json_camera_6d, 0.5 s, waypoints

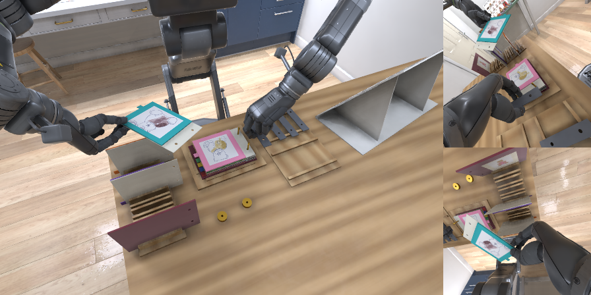R -218 -53 505, 49 -41 76, -18 81 56, 0, tips 18 41 124, 25 55 127, 7 54 125, -10 43 56, -21 38 54. L 102 -47 652, -1 63 78, 92 -30 26, 19, tips 15 -29 125, 23 -63 125, 6 -64 125, -9 -41 58, -20 -38 54. Base. Camera 556, 0 -62 -79
{"right": {"position": [-0.218, -0.053, 0.505], "rotation": [0.850, 0.415, -0.325, -0.183, 0.811, 0.556], "gripper": 0.000, "thumb": [0.018, 0.041, 0.124], "index": [0.025, 0.055, 0.127], "middle": [0.007, 0.054, 0.125], "ring": [-0.010, 0.043, 0.056], "little": [-0.021, 0.038, 0.054]}, "left": {"position": [0.102, -0.047, 0.652], "rotation": [-0.398, -0.719, 0.570, 0.917, -0.304, 0.258], "gripper": 0.019, "thumb": [0.015, -0.029, 0.125], "index": [0.023, -0.063, 0.125], "middle": [0.006, -0.064, 0.125], "ring": [-0.009, -0.041, 0.058], "little": [-0.020, -0.038, 0.054]}, "base": [0.000, 0.000, 0.000]}

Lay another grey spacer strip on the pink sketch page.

{"right": {"position": [-0.218, -0.052, 0.506], "rotation": [0.850, 0.415, -0.325, -0.183, 0.811, 0.556], "gripper": 0.000, "thumb": [0.020, 0.068, 0.111], "index": [0.021, 0.040, 0.121], "middle": [0.005, 0.044, 0.119], "ring": [-0.011, 0.043, 0.056], "little": [-0.020, 0.038, 0.054]}, "left": {"position": [0.089, -0.056, 0.659], "rotation": [-0.391, -0.726, 0.566, 0.920, -0.296, 0.257], "gripper": 0.005, "thumb": [0.016, -0.041, 0.121], "index": [0.022, -0.056, 0.123], "middle": [0.006, -0.058, 0.123], "ring": [-0.010, -0.041, 0.058], "little": [-0.020, -0.039, 0.054]}, "base": [0.000, 0.000, 0.001]}
